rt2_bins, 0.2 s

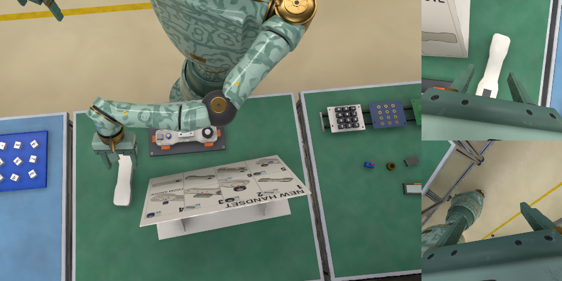R 296 -415 258, 0 0 -100, 0 -100 0, 110. L 587 -47 91, 43 21 -88, 44 -90 0, 68. Base. Camera 639 271 1100, -22 -10 -97, -42 91 0

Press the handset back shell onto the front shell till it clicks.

0 128 128 128 128 128 128 0 134 126 127 132 125 118 98 128 128 128
